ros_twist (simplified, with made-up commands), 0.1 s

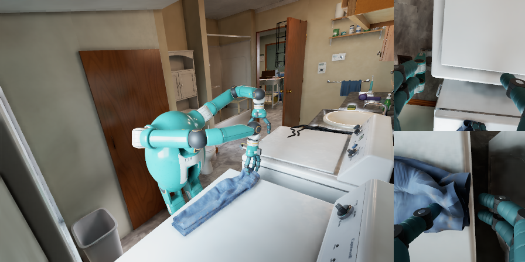R 450 138 41, 0 -12 -99, 0 99 -12, 47, tips 0 -32 146, 12 31 146, -12 32 146. L 345 407 165, -1 1 -100, 99 13 0, 106, tips 0 62 146, 12 -61 147, -12 -61 147. Base. Camera 901 -611 598, -71 62 -34, 68 72 -11

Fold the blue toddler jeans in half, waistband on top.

right_twist: {linear: {x: -0.001, y: 0.001, z: -0.039}, angular: {x: 0.00, y: 0.00, z: 0.00}}
right_gripper: {position: 0.047}
right_thumb: {thumb_x: 0.000, thumb_y: 0.000, thumb_z: 0.000}
right_index: {index_x: 0.000, index_y: 0.000, index_z: 0.000}
right_middle: {middle_x: 0.000, middle_y: 0.000, middle_z: 0.000}
left_twist: {linear: {x: 0.000, y: 0.000, z: 0.000}, angular: {x: 0.00, y: 0.00, z: 0.00}}
left_gripper: {position: 0.106}
left_thumb: {thumb_x: 0.000, thumb_y: 0.000, thumb_z: 0.000}
left_index: {index_x: 0.000, index_y: 0.000, index_z: 0.000}
left_middle: {middle_x: 0.000, middle_y: 0.000, middle_z: 0.000}
cmd_vel: {linear: {x: 0.000, y: 0.000}, angular: {z: 0.00}}
